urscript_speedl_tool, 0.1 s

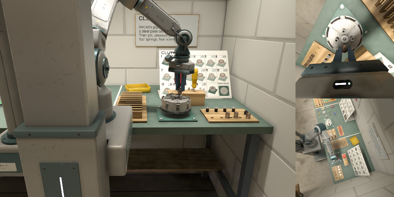R 152 250 931, 0 100 0, -72 0 69, 17. Base. Camera 1155, 0 31 95, 100 -1 0

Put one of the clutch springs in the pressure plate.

speedl(in_tool([-0.001, -0.001, 0.065, 0.00, 0.00, 0.00]), a=5)
rq_move(254)
set_base([0.000, 0.000, 0.00])
